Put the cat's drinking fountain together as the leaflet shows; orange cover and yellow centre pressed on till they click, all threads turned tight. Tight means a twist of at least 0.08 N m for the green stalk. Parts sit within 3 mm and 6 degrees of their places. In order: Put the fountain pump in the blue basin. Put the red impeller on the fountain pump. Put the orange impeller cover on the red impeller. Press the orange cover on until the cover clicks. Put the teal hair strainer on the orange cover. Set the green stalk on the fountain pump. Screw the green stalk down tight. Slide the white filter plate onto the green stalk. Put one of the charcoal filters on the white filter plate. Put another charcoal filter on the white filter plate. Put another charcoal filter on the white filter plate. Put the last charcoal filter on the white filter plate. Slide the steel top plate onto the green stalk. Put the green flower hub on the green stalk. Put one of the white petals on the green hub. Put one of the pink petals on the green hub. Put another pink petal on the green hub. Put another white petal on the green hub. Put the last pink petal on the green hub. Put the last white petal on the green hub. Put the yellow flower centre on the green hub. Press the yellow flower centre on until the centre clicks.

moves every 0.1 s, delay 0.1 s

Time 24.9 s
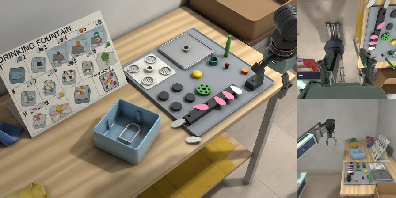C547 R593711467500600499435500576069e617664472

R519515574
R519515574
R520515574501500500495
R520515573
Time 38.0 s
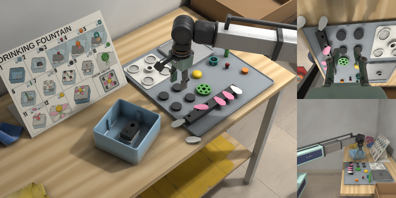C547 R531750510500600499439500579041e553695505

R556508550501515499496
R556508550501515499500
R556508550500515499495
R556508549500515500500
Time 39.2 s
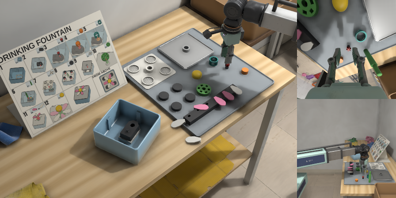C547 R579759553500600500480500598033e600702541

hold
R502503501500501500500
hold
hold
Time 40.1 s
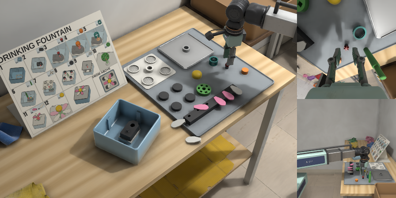C547 R581763555500600500482500598033e603706543

hold
hold
R500503500
R500501500500500500467
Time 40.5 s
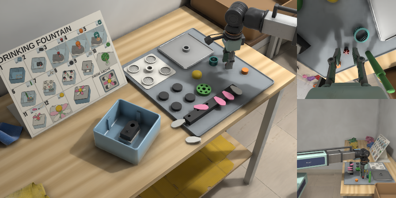C547 R581768555500600500482500598033e603710543

hold
hold
hold
hold
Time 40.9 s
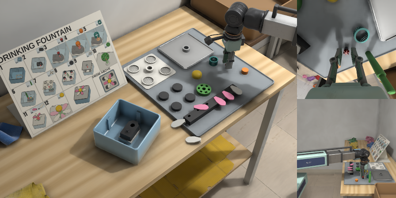C547 R581768555500600500482500598016e603710543

hold
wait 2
R497489497
R491477493
R478469481500499500500
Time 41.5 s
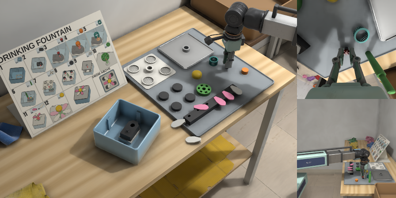C547 R581768555500600500482500598016e602710543

R465469470
R454474460500498500500
R448479454500498500500
R446482452
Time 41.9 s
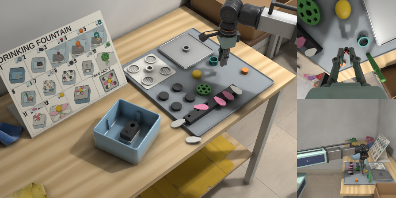C547 R570758546500600500481500598016e591701534

R445485451500498501500
R444485451
R444485451500498500500
R444485450
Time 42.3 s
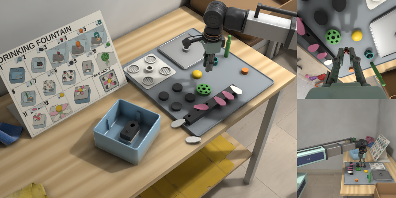C547 R556753533500600500479500598016e579698525

R444485450499498500500
R444486450
R445485451499498501500
R445485451500498500500
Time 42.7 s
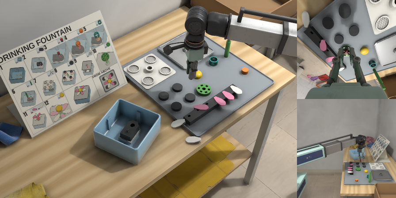C547 R538749518500600500477500597016e563694512

R445485451500498500500
R444485451
R444486450500498500500
R444486451
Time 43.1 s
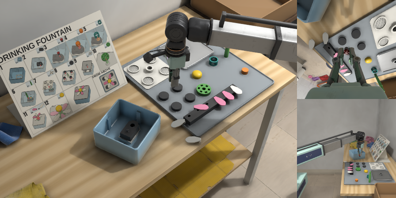C547 R522744503500600500475500597016e546690500

R444487450
R444491450499498501500
R444498451
R449510455
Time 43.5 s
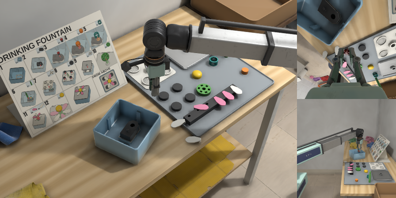C547 R505740487501600500474500597016e529686486

R456523461500499500500
R469537473500499500500
R481546484
R491544492
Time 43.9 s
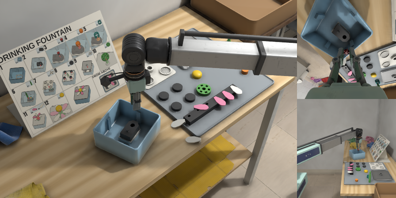C547 R490745475500600500472500596016e515690475

R497536497
R499522499
hold
hold
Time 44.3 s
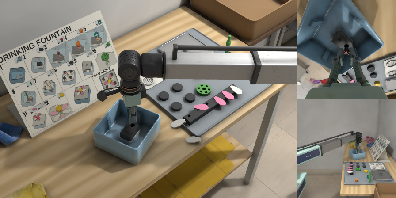C547 R488757473500600500472500596016e513701474

hold
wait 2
R501502500
R501505500
R501507500
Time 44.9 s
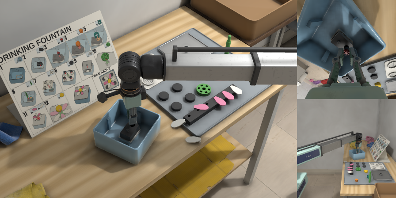C547 R488758473500600500472500596016e513702474

R501507500
R500507500
R500507500
R500507500
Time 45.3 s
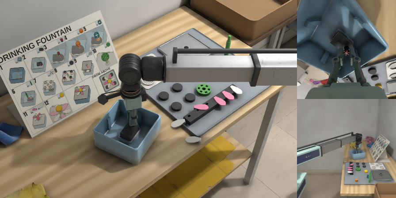C547 R488760473500600500472500596016e513704474

R500507500
R500507500
R500507500
R500506500
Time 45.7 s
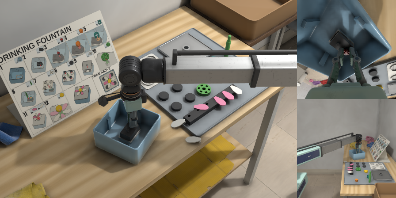C547 R488763473500600500472500596016e513706474

hold
hold
R500501500
hold
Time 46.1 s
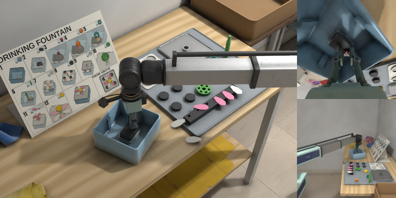C547 R488764473500600500472500596016e513707474

hold
hold
hold
R500501500
hold
hold
R500501500500499500510
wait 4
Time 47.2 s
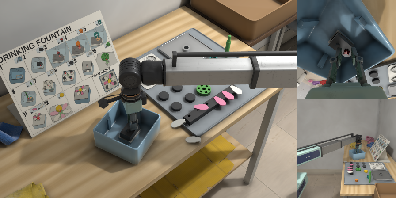C547 R488764473500600500471500596026e513707474

hold
R500486500
R501471501
R505453504
R513443509500501500503
R528448519
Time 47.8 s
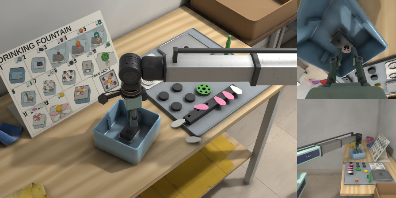C547 R489756473500600500471500596026e514697474

R543460529500502500500
R555478537
R561492541
R563502543500501500500
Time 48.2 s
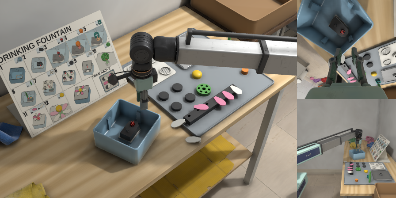C547 R499744480500600500473500596029e524689480

R564508543500502500503
R564511544
R564512543500502499505
R564512544
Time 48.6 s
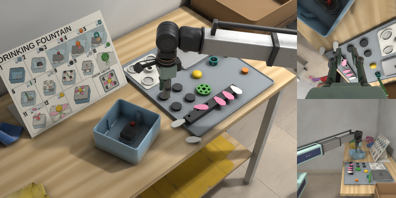C547 R518745494499600500474500597032e543691492

R564512543501502499500
R564512544501502500500
R564511543
R564511543500502500500
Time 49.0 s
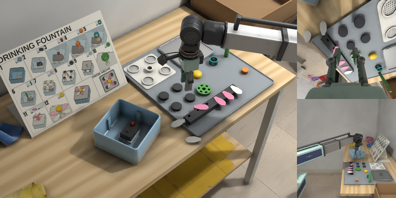C547 R538749507500600500476500597034e562694503

R564511543500502500504
R564512544
R564512543500502500505
R564512543
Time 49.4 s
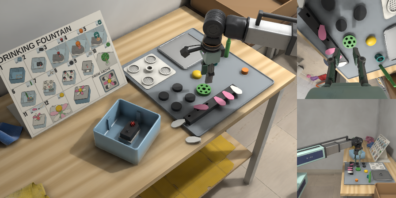C547 R557752521500600500478500598038e582697515

R564512543500502499500
R564512543
R563512543501502499500
R562513542501502500503
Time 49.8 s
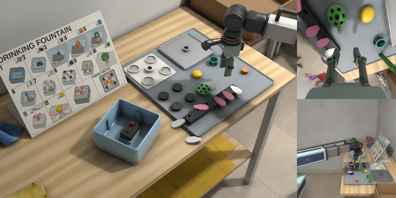C547 R577756534500600499480501598039e600700526

R558515539
R544517530
R529519519
R514514510
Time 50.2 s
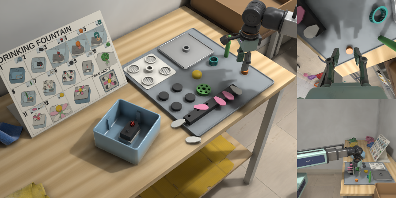C547 R594761546499600500481500598042e617704535

hold
hold
hold
hold
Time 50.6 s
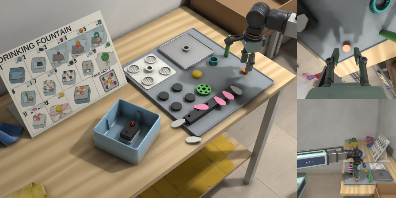C547 R598764549500600500481500598042e620707536

R500509500
R500516500500501499500
R500520500
R500518500
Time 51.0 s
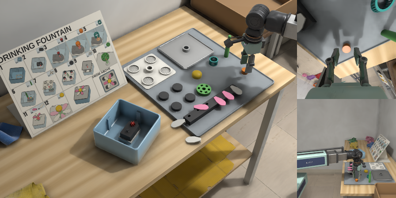C547 R598767549500600500482500598042e620709536

R500513500
hold
hold
R500501500500500500460
